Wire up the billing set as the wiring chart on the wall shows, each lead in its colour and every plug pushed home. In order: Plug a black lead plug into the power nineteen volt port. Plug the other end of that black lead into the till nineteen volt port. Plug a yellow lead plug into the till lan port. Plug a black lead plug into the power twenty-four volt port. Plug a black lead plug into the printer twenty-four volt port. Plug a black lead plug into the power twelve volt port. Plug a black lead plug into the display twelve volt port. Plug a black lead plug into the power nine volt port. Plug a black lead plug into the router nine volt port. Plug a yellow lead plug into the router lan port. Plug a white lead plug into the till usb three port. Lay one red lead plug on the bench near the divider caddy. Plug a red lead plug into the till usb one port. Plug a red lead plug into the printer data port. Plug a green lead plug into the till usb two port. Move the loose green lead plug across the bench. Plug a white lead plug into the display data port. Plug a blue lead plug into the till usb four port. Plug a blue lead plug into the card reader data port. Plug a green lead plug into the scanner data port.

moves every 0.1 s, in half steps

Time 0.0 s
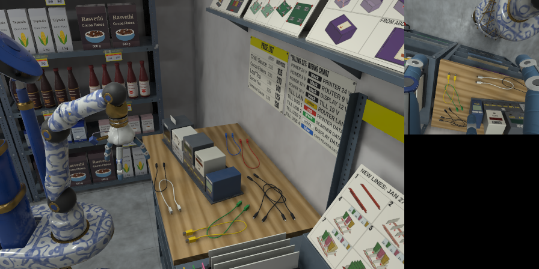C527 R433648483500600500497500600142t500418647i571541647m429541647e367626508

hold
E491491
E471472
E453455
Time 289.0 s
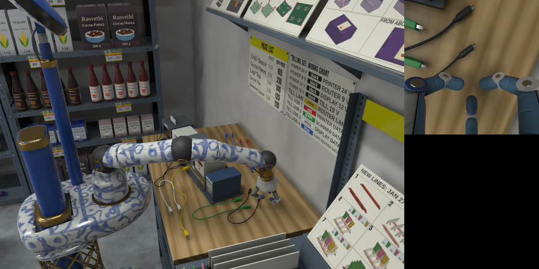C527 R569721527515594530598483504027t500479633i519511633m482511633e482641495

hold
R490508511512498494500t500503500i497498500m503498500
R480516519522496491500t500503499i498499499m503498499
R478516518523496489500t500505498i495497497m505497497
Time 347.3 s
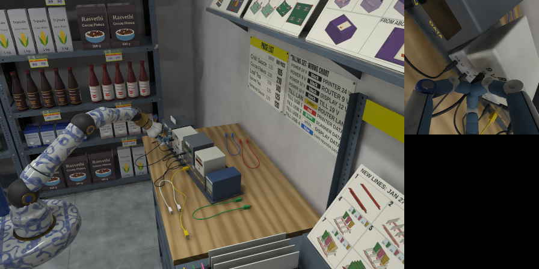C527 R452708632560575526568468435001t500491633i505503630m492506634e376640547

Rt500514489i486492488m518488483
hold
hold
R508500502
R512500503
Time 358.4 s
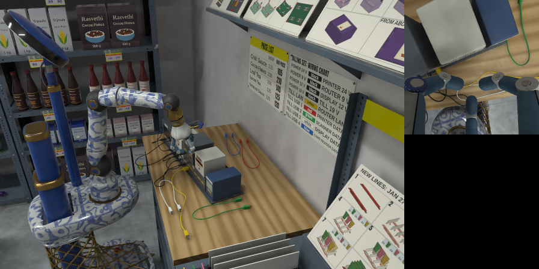C527 R483682555525597508454519413027t500478633i518510633m482511633e388623570

R493546408508522502500
R492546410508522502500
R492546410509520500500
R491548407509520500500
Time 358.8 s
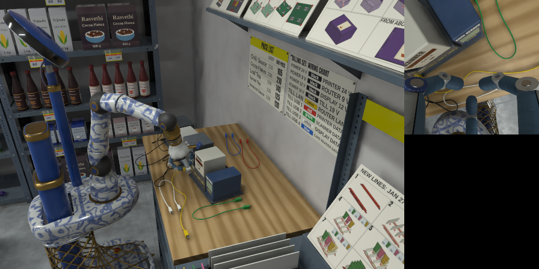C527 R481693534525596511440525423027t500478633i518510633m482511633e393624566

R491546407509522500500e528508465
R493546408510522498500
R493546408510522498500
R493546408510520498500
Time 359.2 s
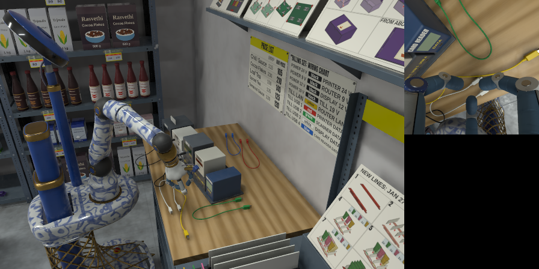C527 R480702517527595514430530435027t500478633i518510633m482511633e400627557

R491548407508520497500
R491548407508522497500
R491546409509522495500
R492544414509518495500
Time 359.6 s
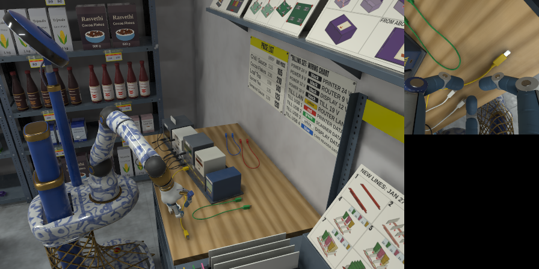C527 R478712496532593517422536449027t500478633i518510633m482511633e407632546

R494538426506516496500
R496530440504514497500
R497522456502510496500
R498512477501506498500
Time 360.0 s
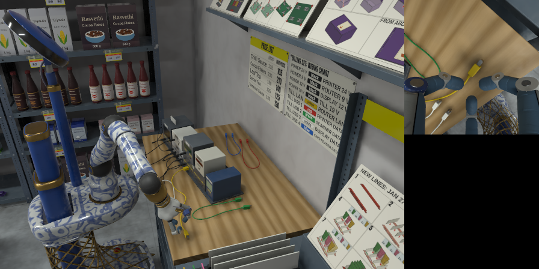C527 R477720482536592518418540460027t500478633i518510633m482511633e411638537

R499504493
hold
hold
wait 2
R502500501
